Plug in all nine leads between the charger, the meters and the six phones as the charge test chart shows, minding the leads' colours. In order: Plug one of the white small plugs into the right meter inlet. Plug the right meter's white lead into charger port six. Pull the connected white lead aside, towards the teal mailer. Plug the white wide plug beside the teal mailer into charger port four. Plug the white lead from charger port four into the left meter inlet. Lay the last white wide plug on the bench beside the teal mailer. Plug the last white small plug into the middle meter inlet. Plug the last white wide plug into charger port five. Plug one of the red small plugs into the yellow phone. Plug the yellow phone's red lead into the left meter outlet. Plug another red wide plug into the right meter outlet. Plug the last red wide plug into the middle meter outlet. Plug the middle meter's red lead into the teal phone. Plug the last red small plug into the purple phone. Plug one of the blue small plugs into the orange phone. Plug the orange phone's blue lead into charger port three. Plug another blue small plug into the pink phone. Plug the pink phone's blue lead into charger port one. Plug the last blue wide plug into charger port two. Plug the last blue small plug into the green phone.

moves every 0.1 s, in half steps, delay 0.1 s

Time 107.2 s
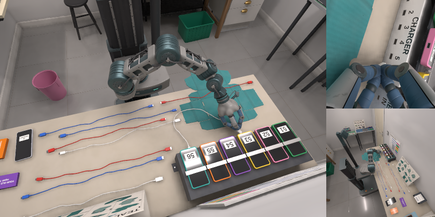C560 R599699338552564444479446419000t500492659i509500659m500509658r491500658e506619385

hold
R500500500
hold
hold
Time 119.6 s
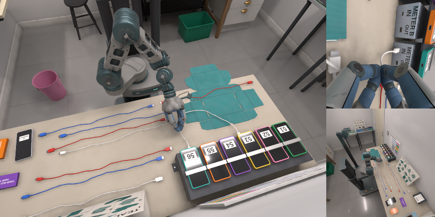C560 R526698335523564427447446435000t500490658i508500659m500509660r491500660e474602393

R539498502498538499500e586520499
R544504502498536499500e589526500
R538516504500536500500
R534528504500534500500
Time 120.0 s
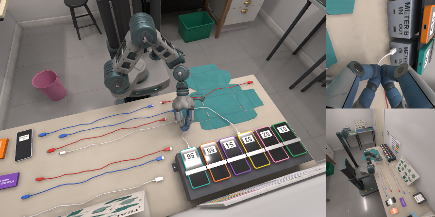C560 R534698336504564423431446451000t500490658i508500659m500509660r491500660e491607393

R528532503499528502500
R521528502499520502500t500529479i458500463m500454460r545500461
R511516501498510499500t500520486i469500475m500466473r534500473
Rt500502495i493500491m500492491r508500490
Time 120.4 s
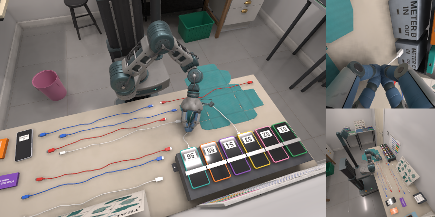C560 R539704336489564424424446465000t500490658i508500659m500509660r491500660e503614393

Rt500489499i512500498m500513498r489500497
Rt500488500i513500499m500514497r486500498
Rt500488502m500512500r486500500
Rt500494501i507500501m500506500r492500500
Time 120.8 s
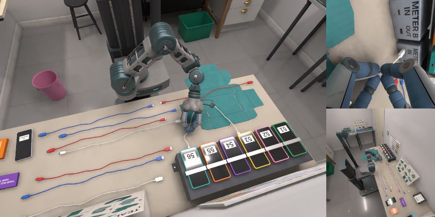C560 R539704336489564424423446465020t500480657i518500657m500519657r481500657e503614393

Rt500499500r498500500
Rr501500500
hold
Rt500501500
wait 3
R496480500500498500500
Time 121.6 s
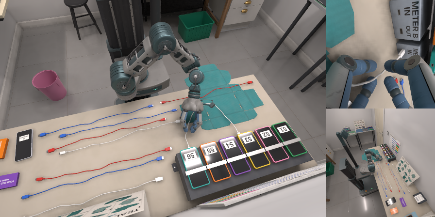C560 R539704336489564424423446465026t500477657i523500657m500522658r477500657e503614393

R494462499500492500500
R489462499500480500500
R489474499500468500500t500503500i497500500m500497500r503500500
R488482501500462500500t500506497i490500495m500489495r509500496
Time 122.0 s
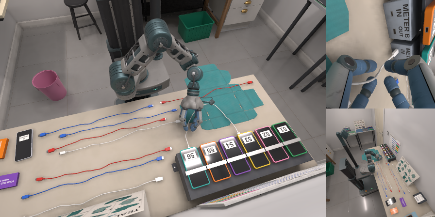C560 R538698336497564423427446458026t500477657i523500657m500522658r477500657e494608393

R487484503500462500500t500503500i497500500m500498500r503500500
R487486500500462500500t500507497i489500495m500488495r511500495e438464489
R487488500500462500500t500499502i503500502m500504502r498500502
R487490500502462501500t500505498i492500496m500491496r508500496
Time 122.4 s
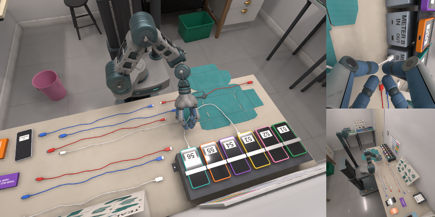C560 R536694336518564425442446439011t500484655i514500655m500514655r485500655e481601391

R487488500502462501500t500496502i506500503m500506503r495500503
R485488499500462500500
R486492497500462500500t500496502e422486494
R485492499500462500500e420492500
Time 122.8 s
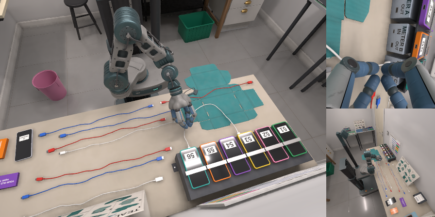C560 R534692337538564433461445426017t500481657i518500657m500517657r483500656e466597389

R485492499500462500500e421492501
R487494498502460501500e426492501
R487494498502460501500e434492502
R485492499501460498500e444496505
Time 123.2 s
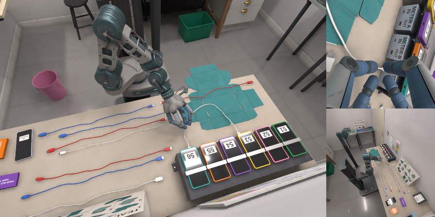C560 R531691337554564446483445418019t500480658i519500657m500519658r481500657e451595389

R485494499501462498500e453500503
R486494497503462499500e466504496
R487494498502460501500e477504488
R486494497500460500500e485506477
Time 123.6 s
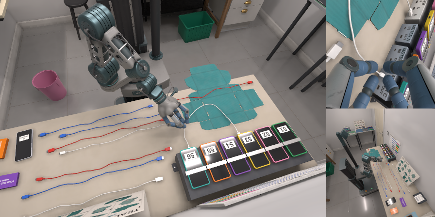C560 R528690337567564463506446416020t500480658i520500657m500519658r481500657e443596389

R486498497500460500500
R486500497503460499500
R485500499503460499500
R485500499500460500500
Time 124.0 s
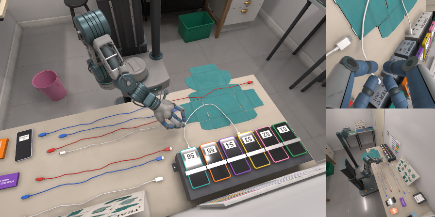C560 R526689338575564483529445421020t500480658i520500657m500519658r481500657e442598382

R485502499500460500500
R484506501502460501500
R486508502502460501500
R487510504502462501500
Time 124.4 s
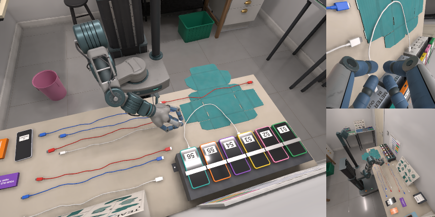C560 R522689338577564505550445433020t500480658i520500657m500519658r481500657e442602372

R488512505500464500500
R489514508500472500500
R491516509500480500500
hold
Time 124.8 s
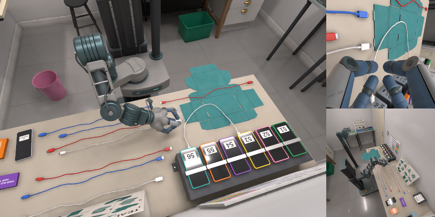C560 R520692340573564522564445446020t500480658i520500657m500519658r481500657e443606364

R499504502
hold
hold
hold
R501514512502506501500t500503498i496500498m500496498r504500498
